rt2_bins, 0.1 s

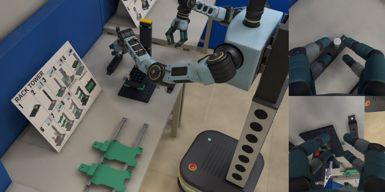R 422 -88 155, 3 37 -93, -100 8 0, 22, tips 19 -19 131, 19 19 131, -19 20 131, -19 -20 131. L 695 33 78, 50 -36 -79, -58 -81 0, 22, tips 18 19 131, 19 -19 131, -19 -19 131, -19 19 131. Base. Camera -171 1162 1117, 38 -61 -70, -85 -53 0

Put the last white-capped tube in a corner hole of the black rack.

0 128 128 128 128 128 128 204 128 128 128 128 128 128 128 128 128 128 128 128 128 128 128 128 128 128 205 128 128 128 128 128 128 128 128 128 128 128 128 128 128 128
